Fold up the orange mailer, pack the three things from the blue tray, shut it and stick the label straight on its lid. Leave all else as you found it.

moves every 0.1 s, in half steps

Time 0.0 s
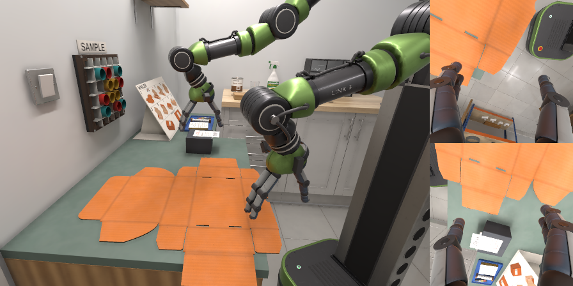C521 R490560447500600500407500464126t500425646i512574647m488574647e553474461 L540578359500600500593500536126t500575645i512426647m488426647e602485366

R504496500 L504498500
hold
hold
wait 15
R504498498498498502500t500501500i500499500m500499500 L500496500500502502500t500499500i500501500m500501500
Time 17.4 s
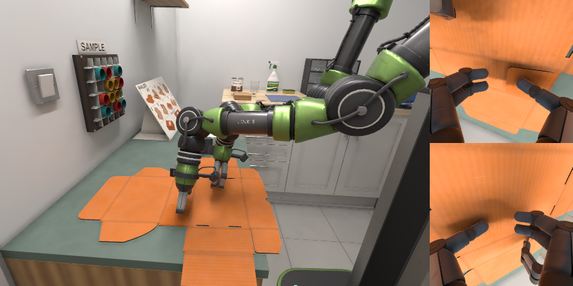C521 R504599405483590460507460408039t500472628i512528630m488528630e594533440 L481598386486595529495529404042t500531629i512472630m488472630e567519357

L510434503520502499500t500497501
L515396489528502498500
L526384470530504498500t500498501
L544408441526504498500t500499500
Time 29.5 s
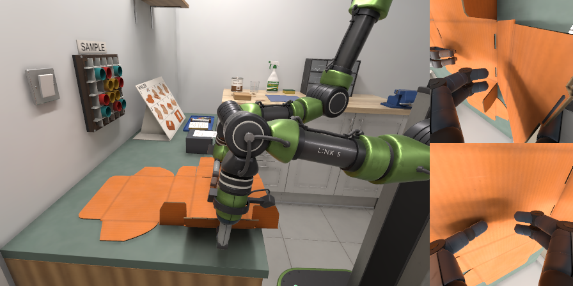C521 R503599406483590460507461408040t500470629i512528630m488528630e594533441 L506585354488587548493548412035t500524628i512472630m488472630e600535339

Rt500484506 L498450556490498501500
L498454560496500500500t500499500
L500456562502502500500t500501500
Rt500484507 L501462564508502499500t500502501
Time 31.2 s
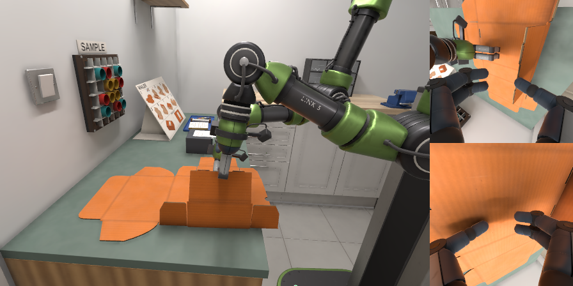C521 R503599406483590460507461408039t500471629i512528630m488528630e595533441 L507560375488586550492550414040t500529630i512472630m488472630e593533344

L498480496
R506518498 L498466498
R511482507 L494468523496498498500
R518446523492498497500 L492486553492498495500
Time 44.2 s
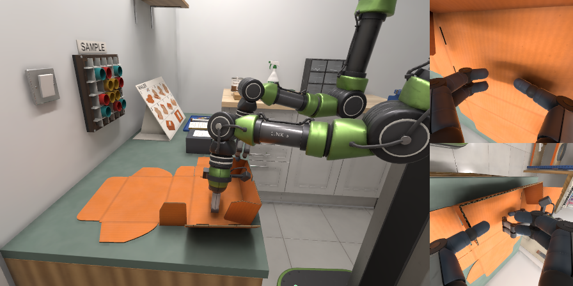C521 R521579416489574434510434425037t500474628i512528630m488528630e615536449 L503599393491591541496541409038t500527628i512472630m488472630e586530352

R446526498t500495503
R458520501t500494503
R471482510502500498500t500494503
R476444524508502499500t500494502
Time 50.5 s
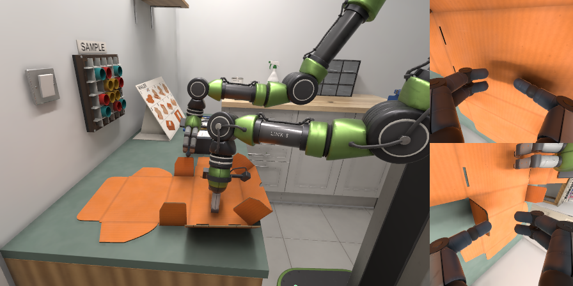C521 R480580423491573432512433427034t500477628i512528630m488528630e573525448 L503599393491591541496540409038t500527628i512472630m488472630e587530352

R501548436538506499500t500491503
R501556436546506499500t500488505
R500558442546506499500t500488504
R496546446544506501500
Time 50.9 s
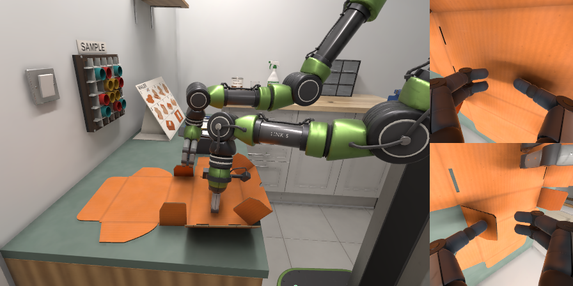C521 R480588414490586450509451414043t500468631i512528630m488528630e572524441 L503600393492591541496540409038t500527628i512472630m488472630e587530352

R499546452538506501500
R499546458532504502500
R500548466522504502500t500501500
R500544474514502501500t500503499
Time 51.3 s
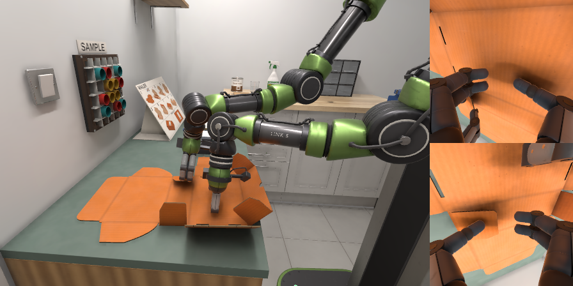C521 R480596407488594467507468406045t500465631i512528630m488528630e569521434 L503600393492591541496540409038t500527628i512472630m488472630e587530352

R501536484t500504499
R501516490
R506476494492498499500t500503501
R512432495480498499500
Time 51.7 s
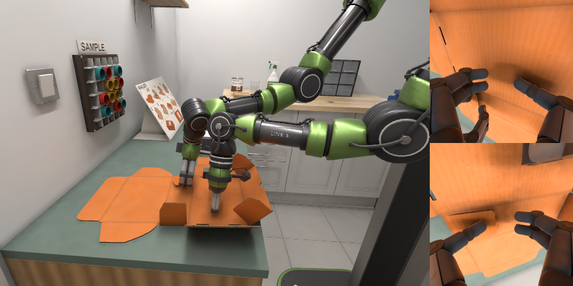C521 R480598406487595470507471405041t500469629i512528630m488528630e568520432 L503599393491591541496540409038t500527628i512472630m488472630e586530352

R521396509474496500500t500502501
R536384523472496500500t500502500
R563410546476496500500t500501500
R587444568480496499500t500500499
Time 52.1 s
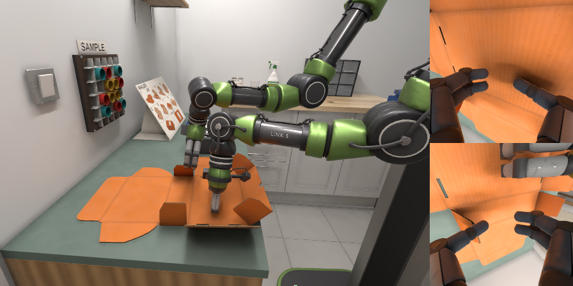C521 R483583407488590459508460409039t500472630i512528630m488528630e576526438 L503600392492591541496541409037t500527628i512472630m488472630e587530352

R604472583484498499500 Lt500522507
R609488592488498499500
R596502605492498499500
R579514617494498498500
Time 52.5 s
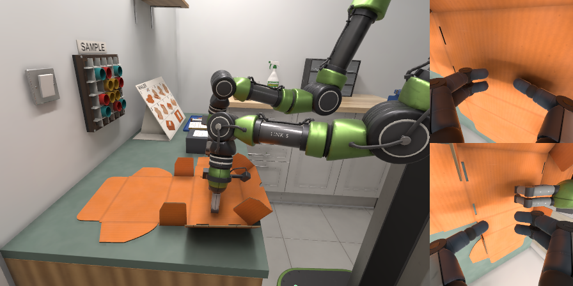C521 R499578420488587452509452413039t500471629i512528630m488528630e593533446 L503600392492591541496541409037t500527628i512472630m488472630e587530352

R561524626
R549530631
R544532633
R542538633 Lt500522507
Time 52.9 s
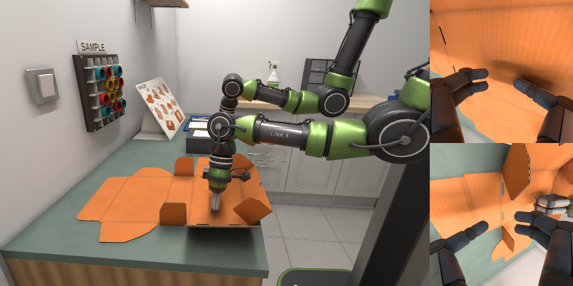C521 R509582443489585449509450414039t500471629i512528630m488528630e602535450 L503599392492591541496541409038t500527628i512472630m488472630e587530352

R539548626
R536560612
R524564579
R513560545
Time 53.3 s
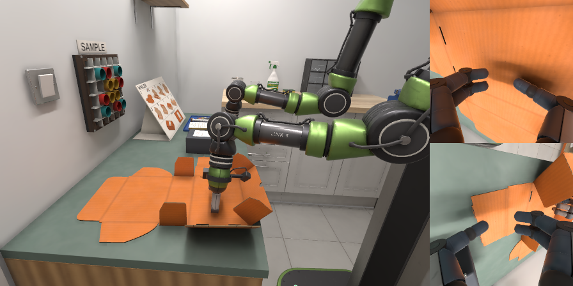C521 R515591461489585449509450414039t500471629i512528630m488528630e606535452 L503599393491591541496540409038t500527628i512472630m488472630e587530352

R505542520 Lt500522507
R502524506
hold
hold
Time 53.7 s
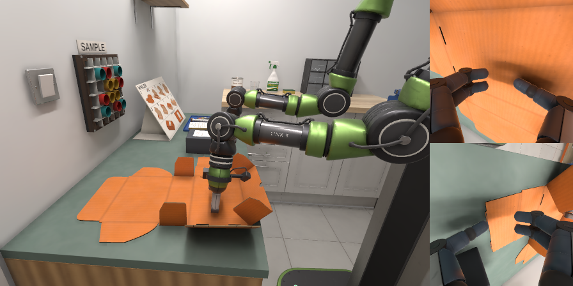C521 R516596464489586449509450414039t500471629i512528630m488528630e606535453 L503599393491591541496540409038t500527628i512472630m488472630e587530352

hold
hold
R476510498501500512500
R456518495500500522500
R455520493499500520500 Lt500523507
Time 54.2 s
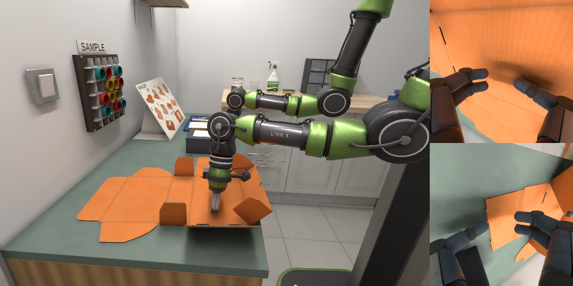C521 R513597463485585450512451414039t500471629i512528630m488528630e606535452 L503599393491591541496540409038t500527628i512472630m488472630e586530352

R471518494
R487510491
R495506488
R499502486
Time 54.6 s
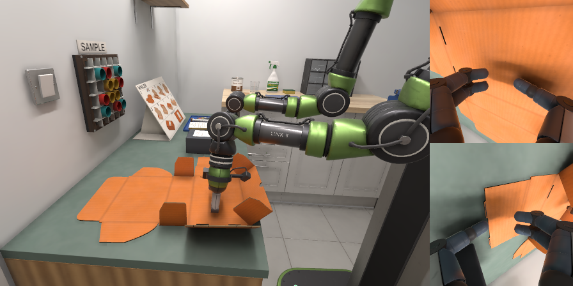C521 R509599462481584449514451414039t500472629i512528630m488528630e605535452 L503599393491591541496540409038t500527628i512472630m488472630e586530352

R499502486t500499501
hold
hold
R500502496500500500500t500498501
hold
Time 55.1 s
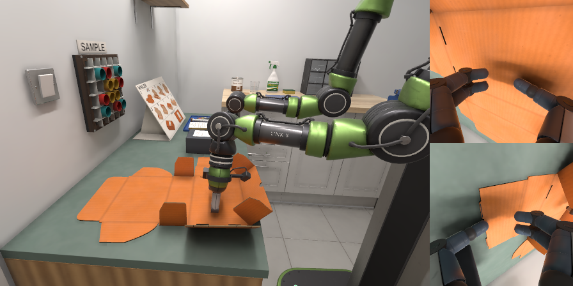C521 R509599461480584450514452414039t500471629i512528630m488528630e606535452 L503599393491591541496540409038t500528628i512472630m488472630e586530352

hold
R500502494 Lt500522507
R499500492t500499501
R499496492
R500490494
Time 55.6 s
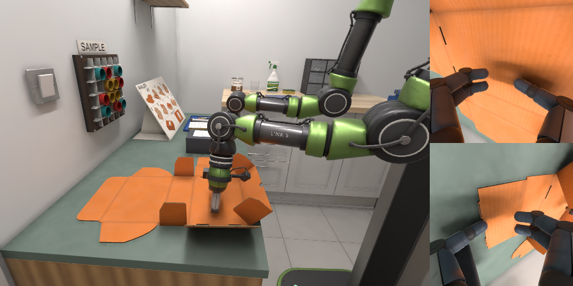C521 R509599460480584450514452414041t500469630i512528630m488528630e606536452 L503599393491591541496540409038t500528628i512472630m488472630e586530352

R500484494
R499476492t500502500
R499470490
R499466488t500504499
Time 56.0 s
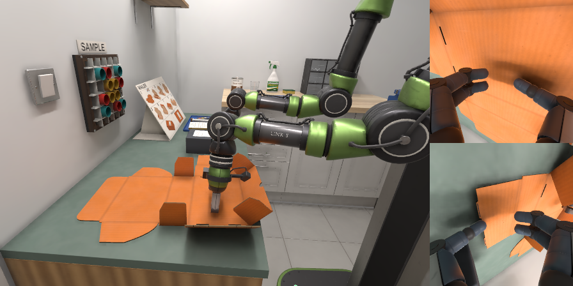C521 R510595460480584450514452414043t500467631i512528630m488528630e606536452 L503599393491591540496540409038t500528628i512472630m488472630e586530352

R499466484
R498464478t500506498
R498466472
R498466468t500507498
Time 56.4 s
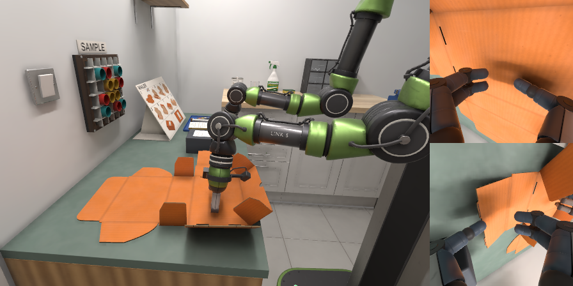C521 R510590458480584450514452413043t500468630i512528630m488528630e607536451 L503599393491591540496540409038t500528628i512472630m488472630e586530352

R499470464t500507498
R500474468
R503484490498500498500t500506499 Lt500521507
R509496517498500494500t500505500
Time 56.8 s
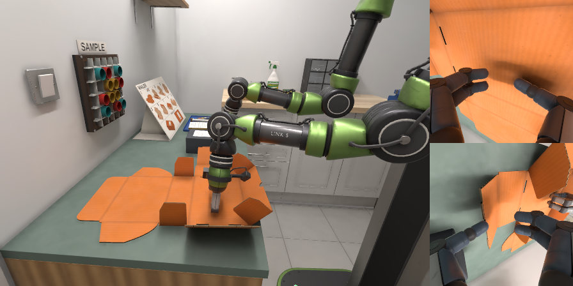C521 R510585455480584450514452413038t500472629i512528630m488528630e607536451 L503599393491591540496540409038t500528628i512472630m488472630e586530352

R519524547497500490500
R528552560499500486500
R526572550499500484500t500501500
R518576529501500486500t500499500
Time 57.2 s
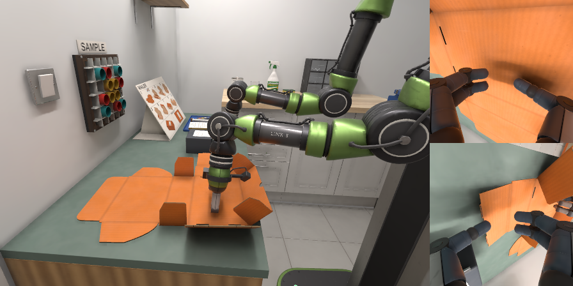C521 R513591462485585449511450414035t500475629i512528630m488528630e606536452 L503599393491591541496540409038t500528628i512472630m488472630e586530352

R509558511t500496501
hold
R500514500
hold
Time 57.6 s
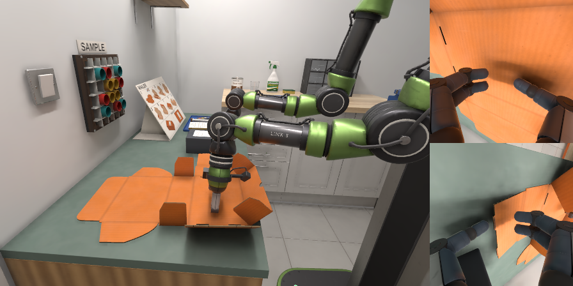C521 R515598464489586450509450414039t500472630i512528630m488528630e605535453 L503599393491591541496540409038t500528628i512472630m488472630e587530352

Rt500499500 Lt500521507
hold
R498502496
R499504488
R498508478
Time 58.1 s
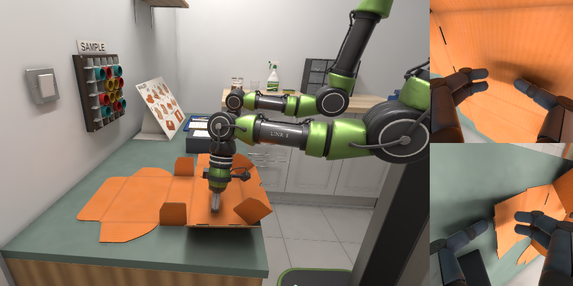C521 R514598464489586450509451414040t500471630i512528630m488528630e605535453 L503599393491591541496540409038t500528628i512472630m488472630e586530352

R500508472
R500506468
R499502464
R501500458
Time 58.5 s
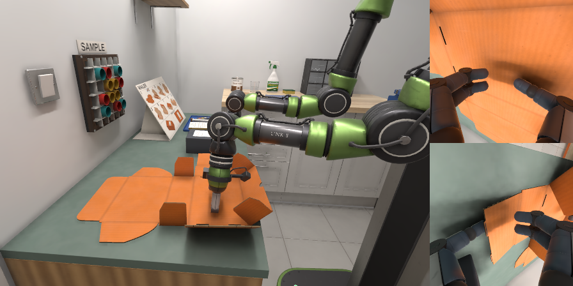C521 R514599459489586450509451413039t500471629i512528630m488528630e606535452 L503599393491591541496540409038t500528628i512472630m488472630e586530352

R500500450
R500500444
R500498442
R500496444
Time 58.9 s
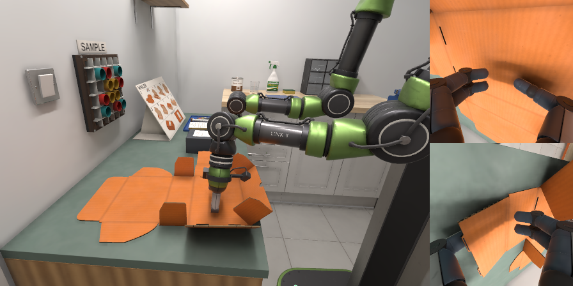C521 R515599451489586450509451413039t500471629i512528630m488528630e607536451 L503599393491591541496540409038t500528628i512472630m488472630e586530352

R499490454 Lt500520507
R500482466
R498470470
R498460468t500506499
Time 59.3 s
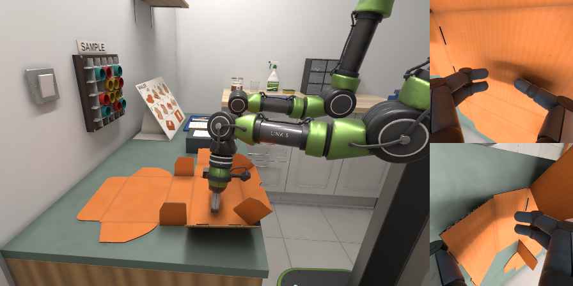C521 R515596446489586450509451413045t500465631i512528630m488528630e608536450 L503599393491591540496540408038t500528628i512472630m488472630e586530352

R500452466t500507498
R499446462t500508498
R499444458502500500500t500507498
R499446454506500500500t500506499
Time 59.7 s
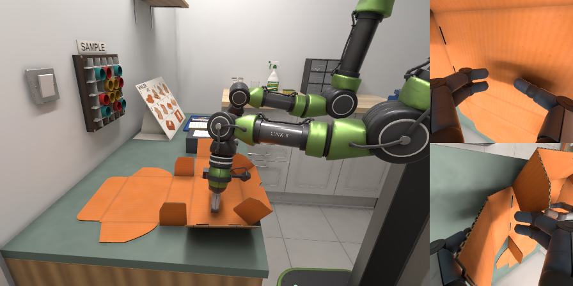C521 R515588441488586450509451413040t500471629i512528630m488528630e609536449 L503599393491591541496540409038t500527628i512472630m488472630e586530352

R500448448510502499500
R500450444510502499500
R500452438504500500500
R499456436498498500500t500501500
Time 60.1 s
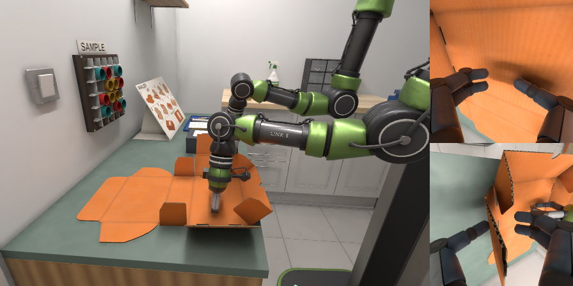C521 R515580433488588455508455411037t500474629i512528630m488528630e608536448 L503599393491591541496540409038t500527628i512472630m488472630e586530352

R499462436492498499500t500499500
R499470436490498499500
R500478438
R500480442
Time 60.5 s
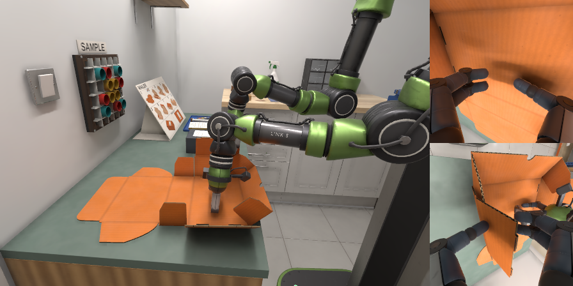C521 R515575423489587451509452413038t500472629i512528630m488528630e606536447 L503599393491591541496540409038t500527628i512472630m488472630e586530352

R499450460496500500500t500499500
R497414480
R482392495496500500500
R462394501494498498500
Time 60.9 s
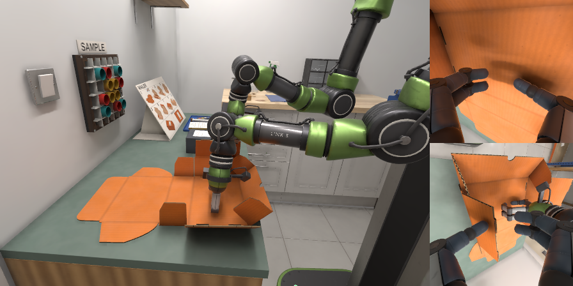C521 R515564418488586450509451414040t500471629i512528630m488528630e603535446 L503599393491591541496540409038t500527628i512472630m488472630e586530352

R428430499490498499500
R395470495486498499500
R373502493484498499500
R365518494484498499500
